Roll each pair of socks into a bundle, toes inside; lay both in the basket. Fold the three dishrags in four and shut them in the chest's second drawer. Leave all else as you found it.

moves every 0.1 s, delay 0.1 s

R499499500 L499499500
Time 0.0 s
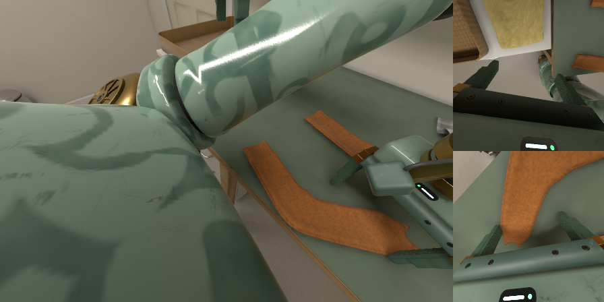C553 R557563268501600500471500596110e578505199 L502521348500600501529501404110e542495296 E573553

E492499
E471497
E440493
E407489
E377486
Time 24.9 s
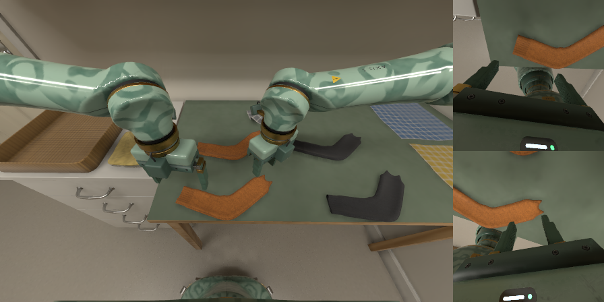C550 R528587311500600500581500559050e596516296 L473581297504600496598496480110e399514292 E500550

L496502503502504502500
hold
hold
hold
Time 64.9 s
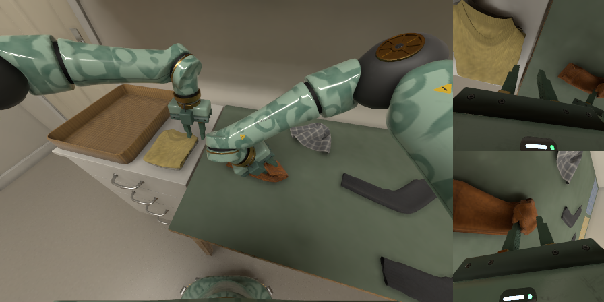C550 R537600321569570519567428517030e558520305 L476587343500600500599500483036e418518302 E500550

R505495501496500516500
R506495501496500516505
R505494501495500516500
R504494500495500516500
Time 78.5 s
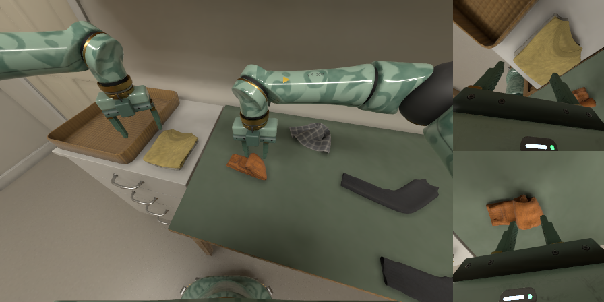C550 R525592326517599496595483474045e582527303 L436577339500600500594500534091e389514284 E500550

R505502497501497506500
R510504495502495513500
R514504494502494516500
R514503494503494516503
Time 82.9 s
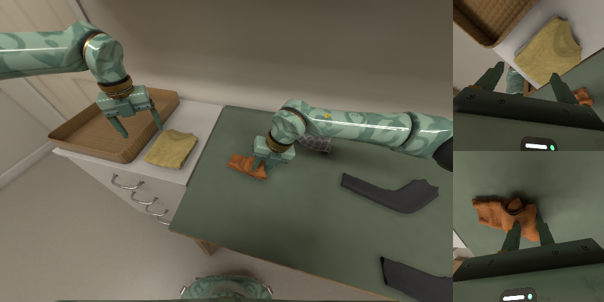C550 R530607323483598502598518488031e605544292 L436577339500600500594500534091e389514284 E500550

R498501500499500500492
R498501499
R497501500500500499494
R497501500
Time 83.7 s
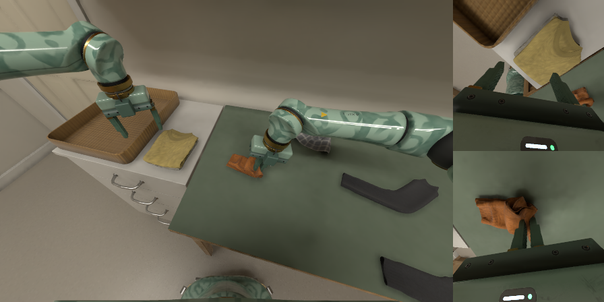C550 R528607323483598502598517487008e603544294 L436577339500600500594500534091e389514284 E500550

hold
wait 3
R497498501499501495500
R496495502499503490500
R495492503498504488500
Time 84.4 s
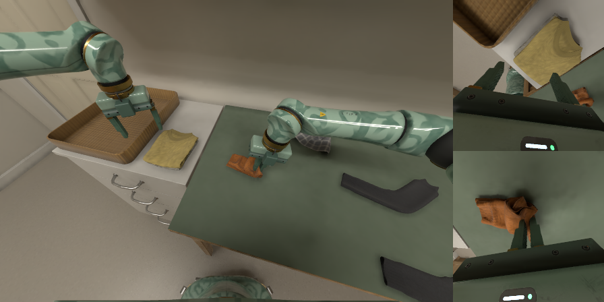C550 R527607323485599502598515487008e601543295 L436577339500600500594500534091e389514284 E500550

R495491504498503488500
R495491503498503489500
R494492502499503490500
R494493502498503490500
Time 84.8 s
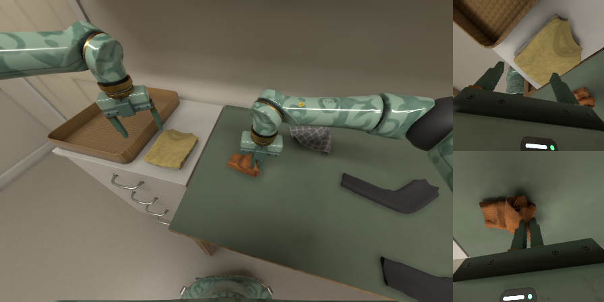C550 R526603325502600499598498482008e591537300 L436577339500600500594500534091e389514284 E500550

R494493503498503490500
R493492503498503490500
R493492502498503491500
R493494503498503491500
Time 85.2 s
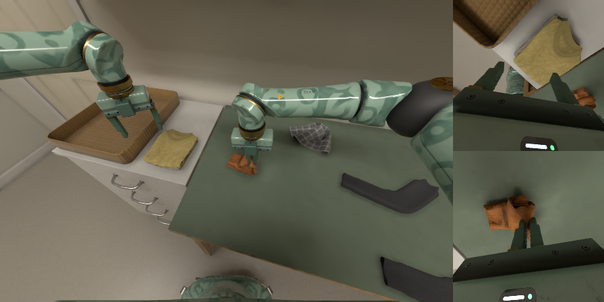C550 R523601326516599496596484478008e581533304 L436577339500600500594500534091e389514284 E500550

R492496504498503491500
R491497504498503491500
R491497504498503492500
R492498504498503492500
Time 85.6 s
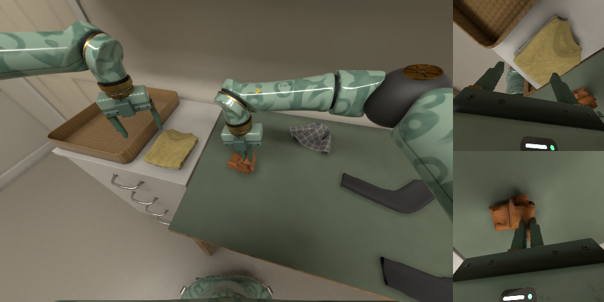C550 R520599328528596491592471474008e569529306 L436577339500600500594500534091e389514284 E500550

R491497503498503492500
R491499503498503492500
R491501504498503493500
R492503504498503494500
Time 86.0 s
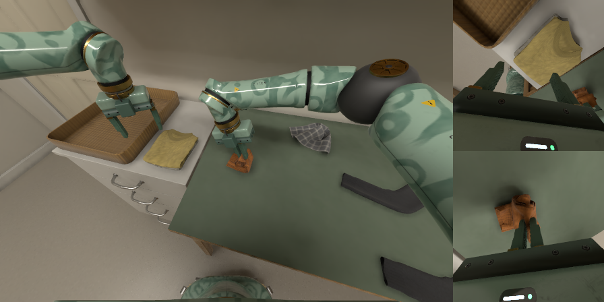C550 R516598330538591487587459471008e557528306 L436577339500600500594500534091e389514284 E500550

R492503504498503494500
R492503503498503494500
R492503503498503495500
R492505504499502495500
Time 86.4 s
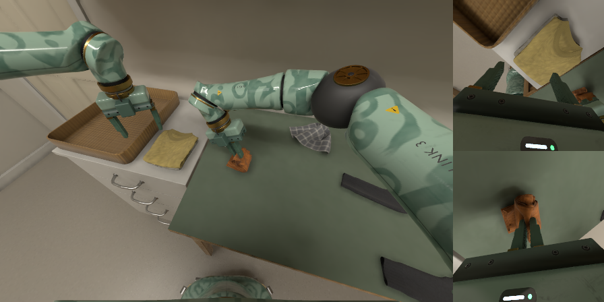C550 R512599331546587482581451469008e546530305 L436577339500600500594500534091e389514284 E500550

R492508503499502496500
R492509502499501497500
R493508503499501497500
R496505502
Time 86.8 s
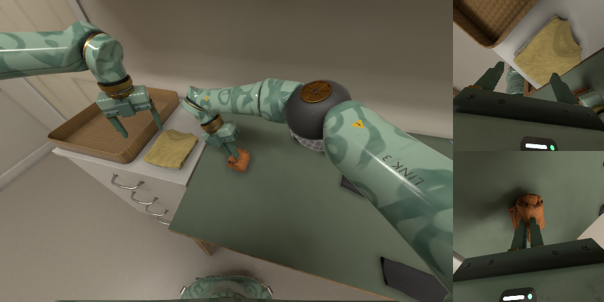C550 R509602333550584478577445468008e536534302 L436577339500600500594500534091e389514284 E500550

R498501500
hold
hold
hold
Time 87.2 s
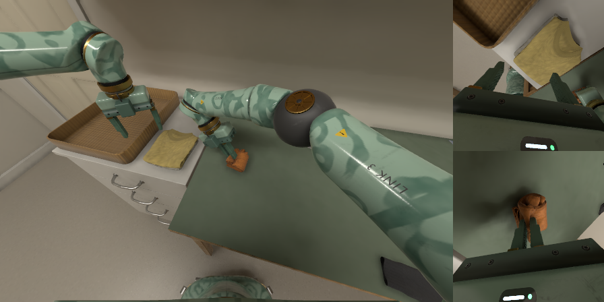C550 R508603333551583477576444468008e532536301 L436577339500600500594500534091e389514284 E500550

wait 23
R497504501501500502500
R494507502502500503497
R496505501502500503500
R500500500501500501504
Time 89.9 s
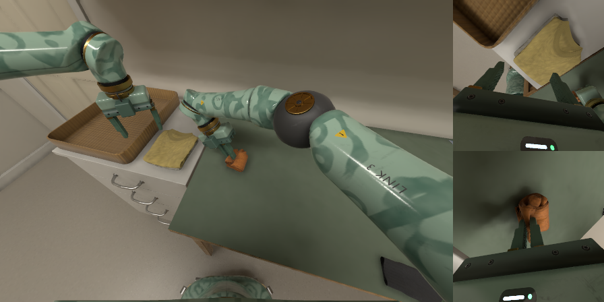C550 R507605334550584479577446467006e532537301 L436577339500600500594500534091e389514284 E500550

R503498499
R503498498500500500505
R502498498
R503498498500500500506
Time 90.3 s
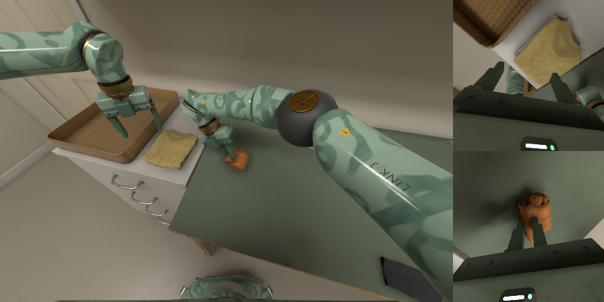C550 R507605334549585479578447466016e534536302 L436577339500600500594500534091e389514284 E500550

R503497498
R503497498500500500506
R503497499
R502497499
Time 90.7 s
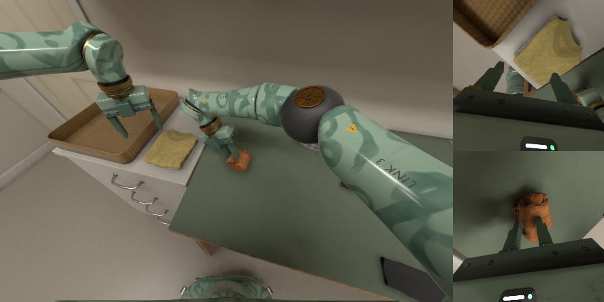C550 R508604333549585479578447466028e536535302 L436577339500600500594500534091e389514284 E500550

R500494500501500501500
R498492500501500502504
R497490501501500503500
R496490501501500503500
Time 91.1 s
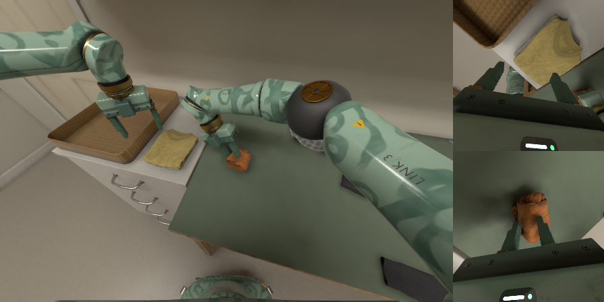C550 R508602333548586480579448466032e537533303 L436577339500600500594500534091e389514284 E500550

R496489501501500503500
R497490501501500504506
R499491500503499507500
R501491498505499511504
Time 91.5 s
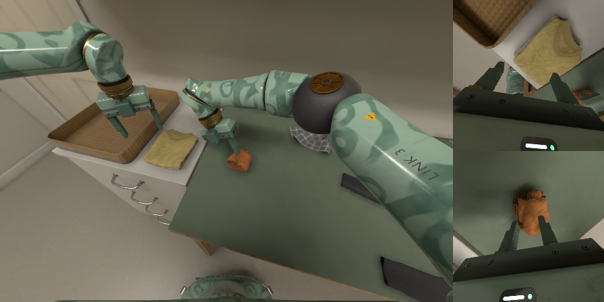C550 R507598334543588482581453465038e539530303 L436577339500600500594500534091e389514284 E500550

R502490498505499513500
R502490498505499514503
R502491497505498514500
R503491497505498513500
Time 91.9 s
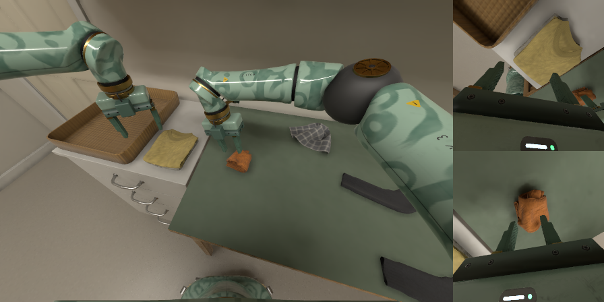C550 R507594334528595489588470464045e554527306 L436577339500600500594500534091e389514284 E500550

R510491495505499512500
R518491494504499512500
R523491493504499512500
R522492492504499511500
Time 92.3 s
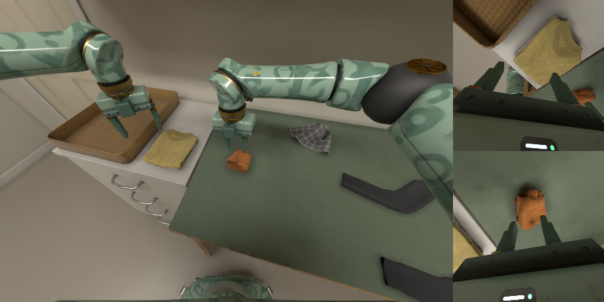C550 R511591332510599497593489465045e571528306 L436577339500600500594500534091e389514284 E500550

R514495494
hold
hold
R500499500500500500500
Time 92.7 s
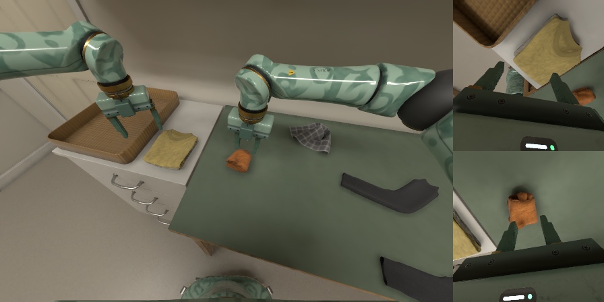C550 R517589330500600501594500466045e584529303 L436577339500600500594500534091e389514284 E500550

hold
hold
R511499491499495500500 L516501498500505500500
R523497483499490500500 L532502497500510500504
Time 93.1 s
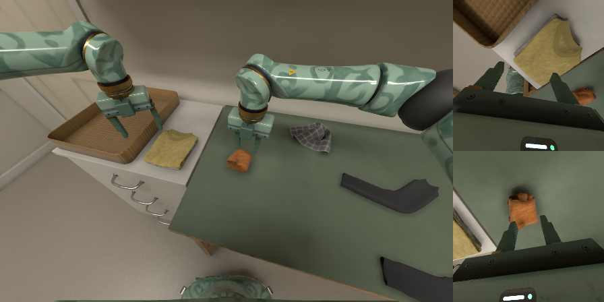C550 R517589330500600501594500466045e584529303 L436577339500600500594500534091e389514284 E500550

R531496479500488500500 L540502497500512500500
R531496479500488500497 L540502497501512500500
R529496479500488500500 L538503496501512500500
R529496480499488500500 L538503496500512500504
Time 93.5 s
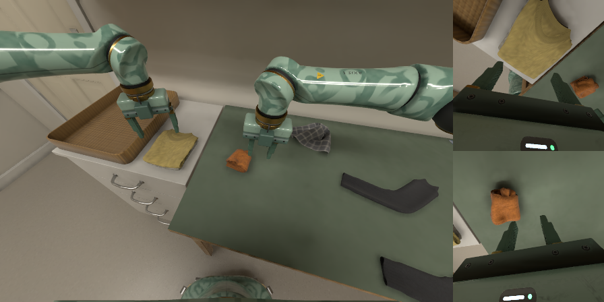C550 R528587322500600501598500481043e596528298 L451579338500600500598500519095e396514290 E500550

R530496480499488500500 L539503496500512499500
R529497479499488500500 L539503497500512499500
R529496479500489499500 L538503497500512500500
R528496480500489499500 L538503497500512500500
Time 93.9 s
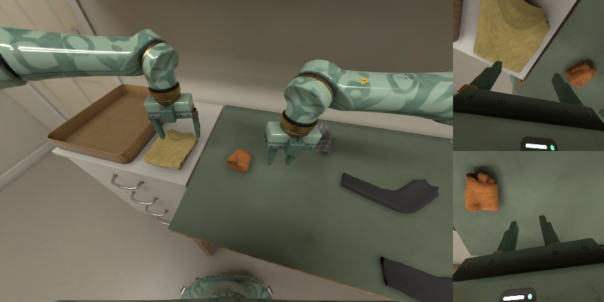C550 R540586314499600500600501498042e608526290 L467580337500600500600500501099e407514297 E500550

R523497481499489500500 L536506496501511499500
R516499483499490500500 L533509496501509499500
R513500484500490500500 L531510497500509500500
R513500484500490499500 L532510497500509500500
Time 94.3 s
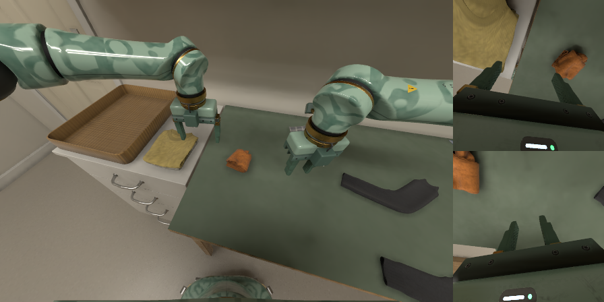C550 R549585306499600500599501514042e617525282 L482583335500600500599500486099e418515301 E500550

R513500483500491500500 L532510496500509499500
R513499484500491500500 L531510496501509499500
R513499484500491500500 L530510496500509500500
R513499484499491500500 L531510497500509500500
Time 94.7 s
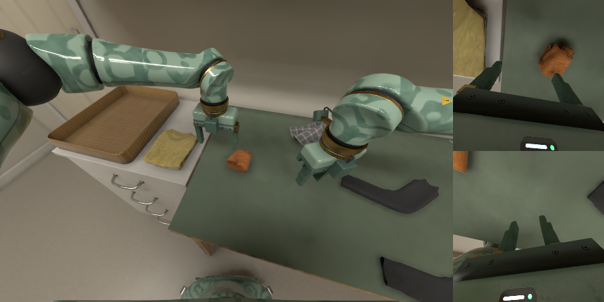C550 R555585300499600500596500527042e623526275 L496588334500600500596500472099e430518305 E500550

R513500483499491500500 L532510497500509500500
R512500485500491500500 L530510497501508499500
R507500490500494500500 L520511497501505499500
R502499496 L511513497
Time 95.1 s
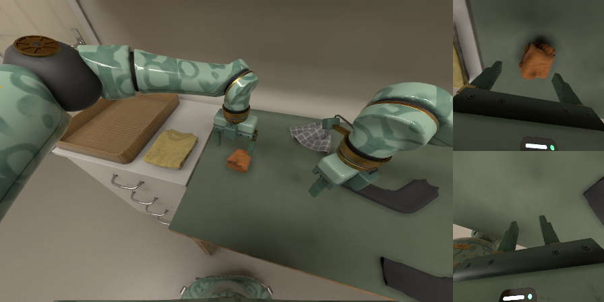C550 R560585293499600500592501540042e628526268 L508592333500600500592500461099e443522306 E500550

L505515498
L505513499500500500500
L503508499
hold
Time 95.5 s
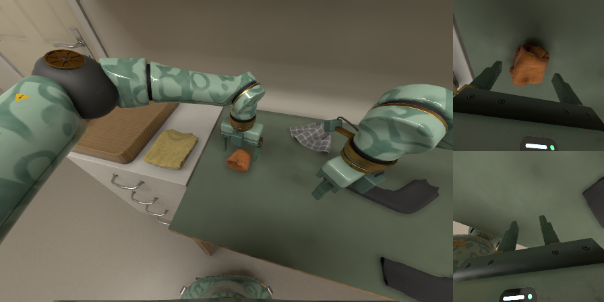C550 R561585292499600499591501542042e628526267 L512598332500600500591500459099e446525306 E500550

hold
hold
L500505499
L500510499
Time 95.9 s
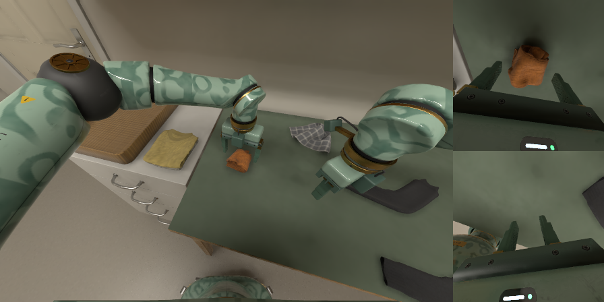C550 R561585292499600499591501542042e628526267 L513599332500600500591500459099e447526306 E500550

L499513498
L499513499
L499512499
L500512499
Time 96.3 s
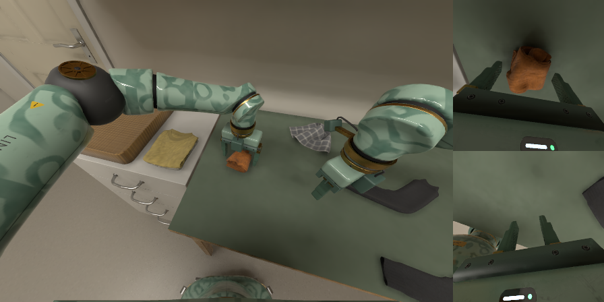C550 R561585292499600499591501542042e628526267 L512604331500600500591500459099e447529306 E500550

L500509499
L500507499500500500497
L499504499
L500504499
